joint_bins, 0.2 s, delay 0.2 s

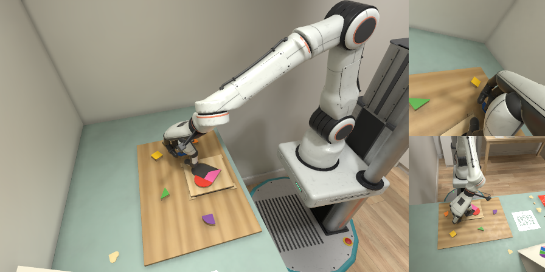R joints -10 9 111 -57 57 70, 621 -4 44, -1 2 -100, 64 -77 -2, 21, tips 24 37 155, 24 96 157, 9 62 105, -14 57 94, -30 56 85. Torso joints 402. Base. Camera 619 557 649, -11 -74 -66, -98 18 -3

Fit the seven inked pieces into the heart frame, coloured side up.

136 146 105 128 133 122 38 128 128 128 128 128 128 128 128 128 128 128 128 128 128 128 128 128 128 128
